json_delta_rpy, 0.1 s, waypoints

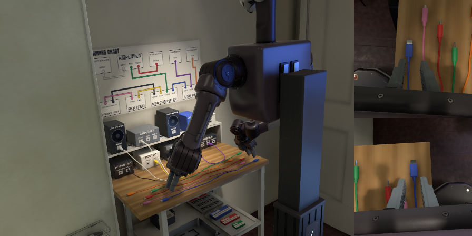R 339 -236 902, 2 -50 -86, -100 -4 0, 25. L 338 297 902, 4 48 -88, 100 -3 3, 25. Base. Camera -699 907 1565, 81 -53 -27, -56 -82 -7

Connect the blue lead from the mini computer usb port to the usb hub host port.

{"right": {"position": {"x": 0.0, "y": -5.4, "z": -5.6}, "rotation": {"roll": 0.0, "pitch": 0.1, "yaw": -2.1}}, "left": {"position": {"x": -4.4, "y": 9.8, "z": -6.9}, "rotation": {"roll": 1.7, "pitch": 1.6, "yaw": 1.8}}, "base": {"forward": 0.2, "left": 0.0, "turn_left": 0.0}}
